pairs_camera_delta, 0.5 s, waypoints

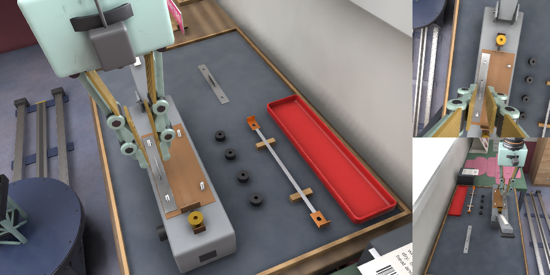R -79 12 465, 12 68 72, 93 -33 16, 18. Camera 1245, -11 -68 -72

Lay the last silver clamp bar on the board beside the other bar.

position x=+3 y=+18 z=+21 rotation rx=-0.2 ry=+0.2 rz=+0.9
